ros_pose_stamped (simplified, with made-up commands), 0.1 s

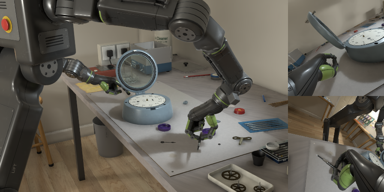R 269 -480 39, -8 2 -100, -48 87 5, 0, tips 19 36 106, 19 52 108, 7 45 63, -10 43 56, -22 42 51. L 449 42 26, 15 -34 -93, -83 47 -31, 0, tips 33 -78 94, 29 -110 122, 5 -40 64, -10 -38 59, -22 -37 54. Base. Camera -638 -989 554, 74 59 -33, 61 -79 -4
right_pose: {position: {x: 0.2693, y: -0.4797, z: 0.0393}, orientation: {x: 0.249, y: -0.968, z: -0.018, w: 0.035}}
right_gripper: {position: 0.0000}
right_thumb: {thumb_x: 0.0190, thumb_y: 0.0365, thumb_z: 0.1060}
right_index: {index_x: 0.0195, index_y: 0.0522, index_z: 0.1078}
right_middle: {middle_x: 0.0067, middle_y: 0.0455, middle_z: 0.0626}
right_ring: {ring_x: -0.0102, ring_y: 0.0429, ring_z: 0.0562}
right_little: {little_x: -0.0219, little_y: 0.0419, little_z: 0.0512}
left_pose: {position: {x: 0.4487, y: 0.0422, z: 0.0258}, orientation: {x: 0.478, y: -0.858, z: 0.188, w: 0.017}}
left_gripper: {position: 0.0000}
left_thumb: {thumb_x: 0.0332, thumb_y: -0.0779, thumb_z: 0.0945}
left_index: {index_x: 0.0290, index_y: -0.1099, index_z: 0.1216}
left_middle: {middle_x: 0.0051, middle_y: -0.0402, middle_z: 0.0640}
left_ring: {ring_x: -0.0100, ring_y: -0.0376, ring_z: 0.0589}
left_little: {little_x: -0.0220, little_y: -0.0374, little_z: 0.0545}
base: {forward: 0.0000, left: 0.0000, turn_left: 0.000}

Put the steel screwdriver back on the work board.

right_pose: {position: {x: 0.2685, y: -0.4823, z: 0.0190}, orientation: {x: 0.249, y: -0.968, z: -0.015, w: 0.037}}
right_thumb: {thumb_x: 0.0191, thumb_y: 0.0485, thumb_z: 0.1000}
right_index: {index_x: 0.0223, index_y: 0.0372, index_z: 0.0948}
right_ring: {ring_x: -0.0107, ring_y: 0.0425, ring_z: 0.0556}
right_little: {little_x: -0.0212, little_y: 0.0410, little_z: 0.0519}
left_pose: {position: {x: 0.4487, y: 0.0423, z: 0.0260}, orientation: {x: 0.478, y: -0.858, z: 0.188, w: 0.017}}
left_thumb: {thumb_x: 0.0332, thumb_y: -0.0779, thumb_z: 0.0944}
left_index: {index_x: 0.0289, index_y: -0.1099, index_z: 0.1217}
left_middle: {middle_x: 0.0051, middle_y: -0.0394, middle_z: 0.0648}
left_ring: {ring_x: -0.0101, ring_y: -0.0379, ring_z: 0.0585}
left_little: {little_x: -0.0216, little_y: -0.0374, little_z: 0.0549}
